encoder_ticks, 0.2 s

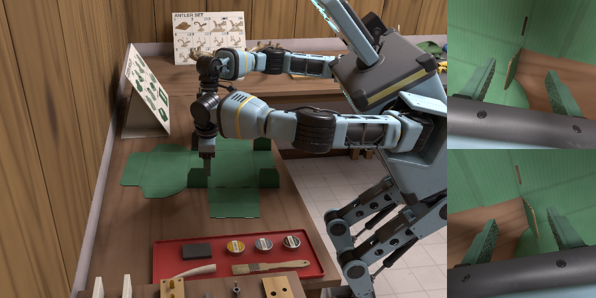R joints 124 18 -83 61 -85 90 -136, 647 -100 105, 1 18 -98, 0 98 18, 66. L joints 136 28 -105 66 -67 81 -144, 646 185 104, 0 -18 -98, -1 98 -18, 67. Torso joints 323. Base. Camera 608 1321 791, -1 -87 -49, -100 1 1
3464,2248,1108,2743,1078,3078,503,66,3594,2363,852,2798,1283,2964,410,67,323,0,0,2048

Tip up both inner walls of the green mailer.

3474,2350,1070,2907,1082,3078,565,93,3627,2452,814,2935,1255,2957,450,93,320,0,0,2048
